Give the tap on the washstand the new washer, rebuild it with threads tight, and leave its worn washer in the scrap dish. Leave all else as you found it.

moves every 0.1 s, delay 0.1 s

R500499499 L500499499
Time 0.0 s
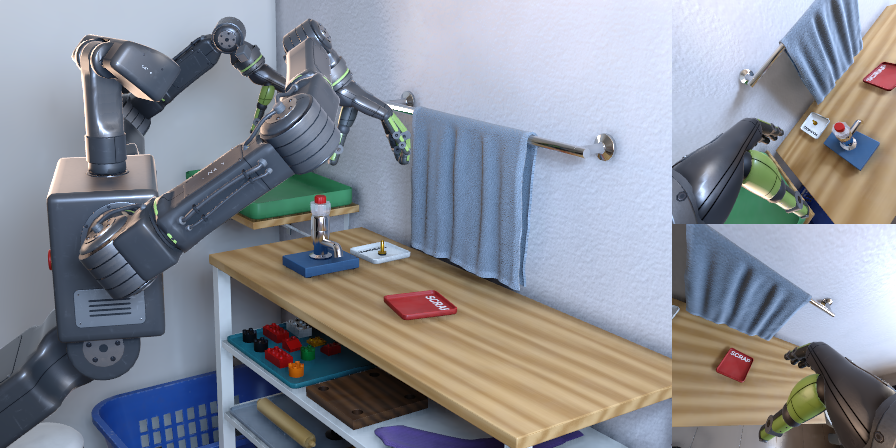C516 R514595677500600499598500520096t515488623i521606624m504606625r487607622l472604602e489571597 L471603781500600499402500481096t515512623i521394624m504394625r487393622l472396602e388600784

R500498499 L500497499
R499493499e500493501 L500492499e500495500
R499486499e500486501 L500486499e500489501
R500480499e500481501 L500480499e500483501
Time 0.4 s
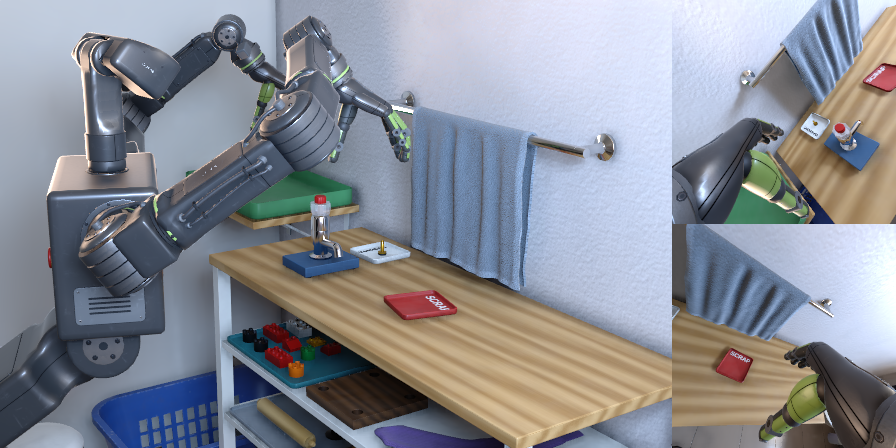C516 R513592677500600499598500520096t515488623i521606624m504606625r487607622l472604602e489568598 L471600782500600499402500481096t515512623i521394624m504394625r487393622l472396602e388597784

R500477498e499479501 L500476498e500478500
R500474498e498477502 L499473498e499474499
R499476499e499478502 L499476499e499477499
R499478499e500479502 L500478499e500480500
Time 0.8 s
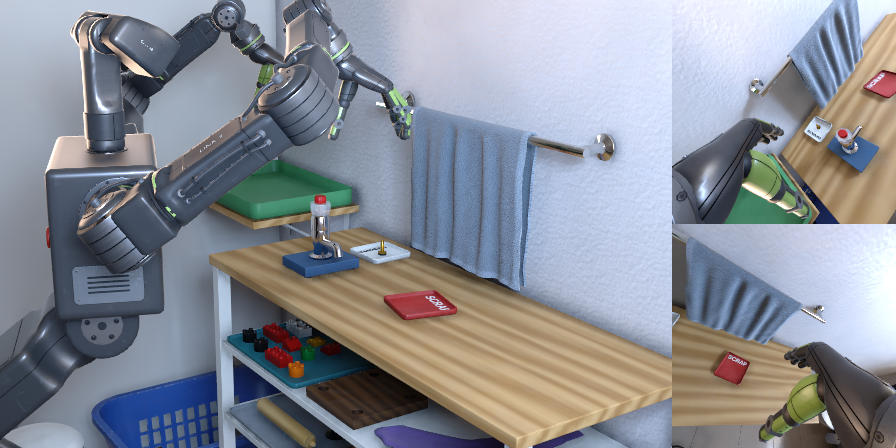C516 R514582677500600499598500520096t515488623i521606624m504606625r487607622l472604602e488558598 L471589781500600499402500481096t515512623i521394624m504394625r487393622l472396602e388586784

R500480499e500480501 L500479499e501482501
R500479499e500480501 L500478499e500481500
R500479499e500480501 L499478499e500480500
R499480499e500480501 L499480499e500482501
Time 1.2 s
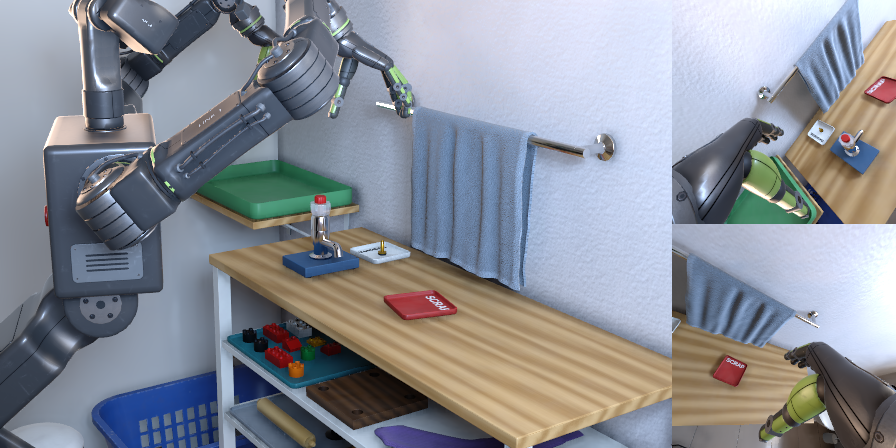C516 R514573677500600499598500520096t515488623i521606624m504606625r487607622l472604602e488549598 L471580782500600499402500481096t515512623i521394624m504394625r487393622l472396602e388577784

R499480498e500480501 L499480498e500482501
R499479498e500480501 L500478498e500480500
R500479499e500480501 L500478499e500480500
R500480499e500480501 L499479499e500482501
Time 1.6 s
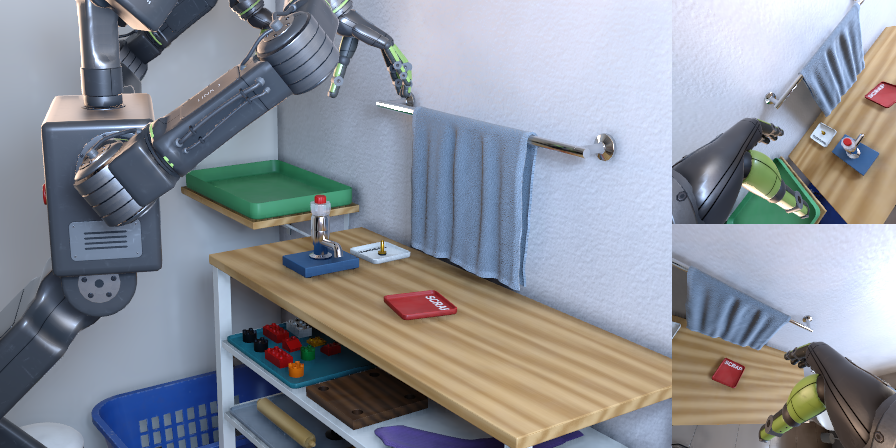C516 R514564677500600499598500520096t515488623i521606624m504606625r487607622l472604602e488541598 L471572781500600499402500481096t515512623i521394624m504394625r487393622l472396602e388568784

R499480499e500480501 L499480499e500483501
R499479498e500480501 L499479499e500482500
R499481498e501481500 L500481498e500484501
R499487498e502484500 L499487498e501489502
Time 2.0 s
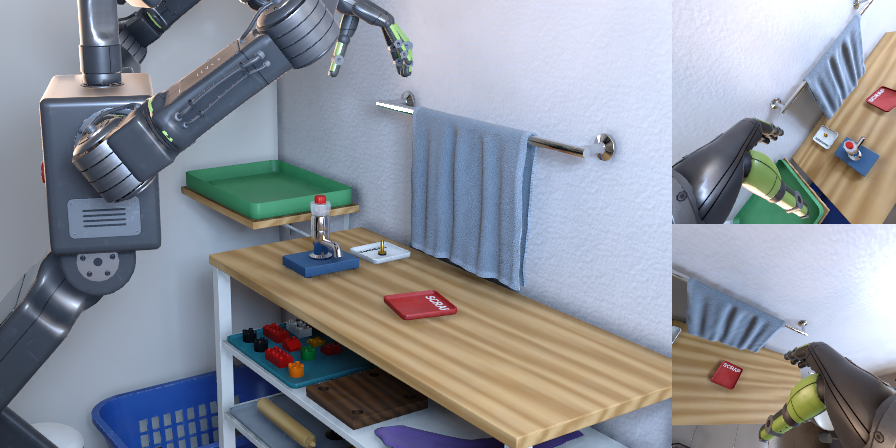C516 R514556677500600499598500520096t515488623i521606624m504606625r487607622l472604602e488532598 L471563782500600499402500481096t515512623i521394624m504394625r487393622l472396602e388560784

R499494499e501491500 L499493499
hold
hold
L499498498
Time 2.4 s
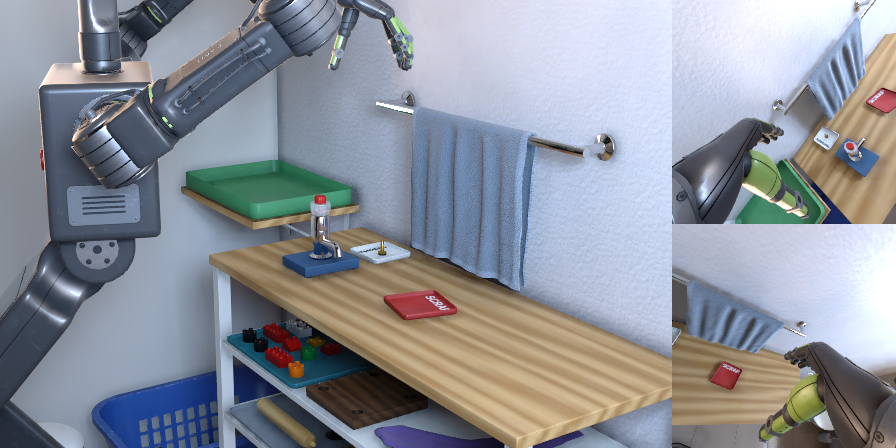C516 R514555677500600499598500520096t515488623i521606624m504606625r487607622l472604602e489530597 L472562782500600499402500481096t515512623i521394624m504394625r487393622l472396602e388559784

hold
hold
B501502506
B503507519
B505512536
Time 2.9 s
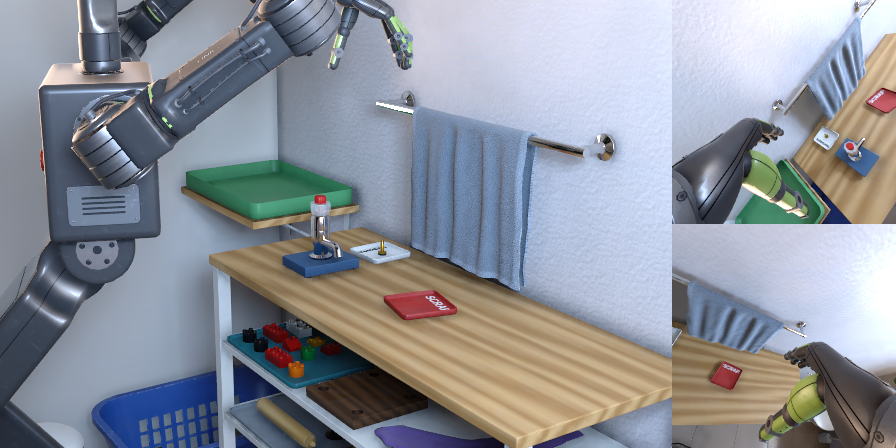C516 R514555678500600499598500521096t515488623i521606624m504606625r487607622l472604602e490530601 L470562782500600499402500480096t515512623i521394624m504394625r487393622l472396602e385559785

B507517550
B509521560
B510523567
B510524570
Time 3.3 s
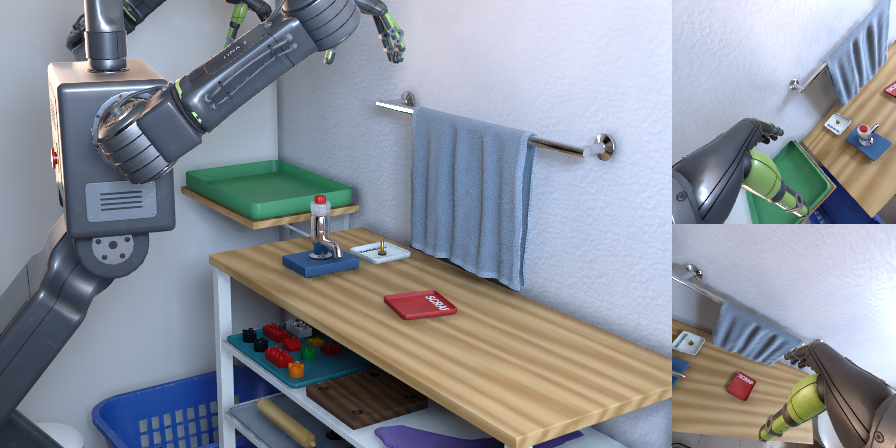C516 R509555704500600499593500536096t515488623i521606624m504606625r487607622l472604602e499530626 L450562800500600499407500464096t515512623i521394624m504394625r487393622l472396602e364559789

B510524569
B509522563
B507518554
B506514541
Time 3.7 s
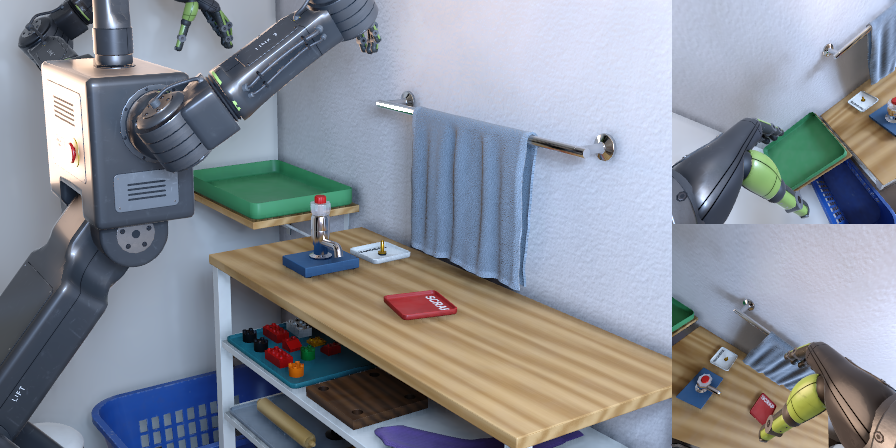C516 R498555735501600499584500554096t515488623i521606624m504606625r487607622l472604602e504530655 L421562818501600499416500446096t515512623i521394624m504394625r487393622l472396602e340559789

B504509527
hold
hold
hold
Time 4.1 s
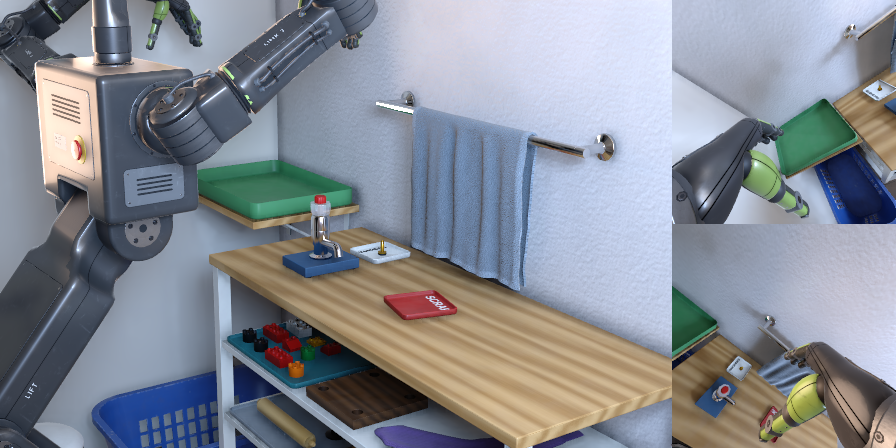C516 R493555745501600499580500560096t515488623i521606624m504606625r487607622l472604602e505530661 L411562822501600499419500441096t515512623i521394624m504394625r487393622l472396602e334559788

hold
hold
hold
hold
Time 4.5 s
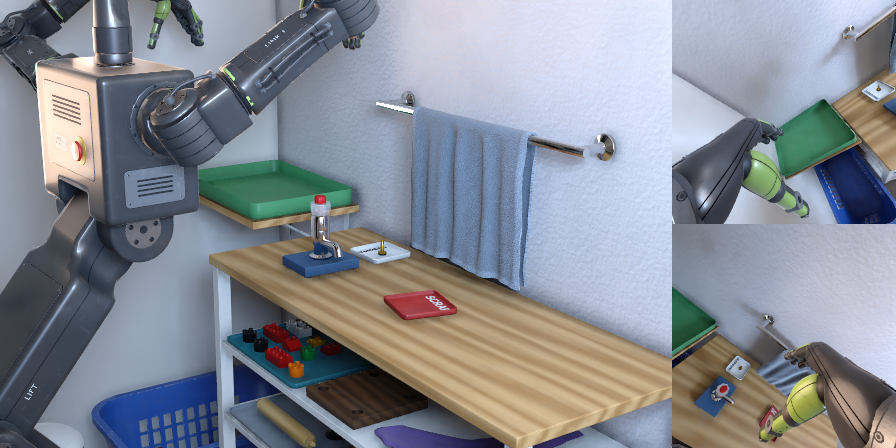C516 R494555744501600499580500560096t515488623i521606624m504606625r487607622l472604602e504530662 L411562821501600499419500441096t515512623i521394624m504394625r487393622l472396602e334559788

hold
hold
hold
hold
